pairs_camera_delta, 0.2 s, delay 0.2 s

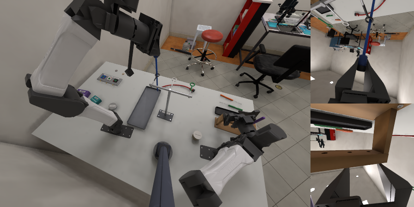R 426 56 582, 2 -75 67, -97 15 20, 75. L 3 -209 432, 67 -16 72, -63 -65 43, 21. Camera 1432, 0 -54 -84

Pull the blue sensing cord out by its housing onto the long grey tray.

L: position x=-16 y=-23 z=-58 rotation rx=+4.6 ry=+5.6 rz=-3.1 grip=-10
